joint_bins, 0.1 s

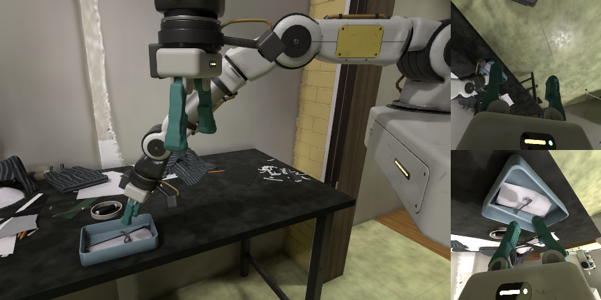R joints -18 81 -2 54 -2 21 9, 636 -5 77, 40 9 -91, -19 98 1, 20. L joints -11 9 -7 121 1 50 3, 401 155 330, 0 0 -100, 0 100 0, 72. Torso joints 739. Camera 270 434 405, 29 -91 -30, -95 -31 2

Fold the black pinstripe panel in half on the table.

136 119 129 146 127 117 124 72 128 128 128 128 128 128 128 255 128
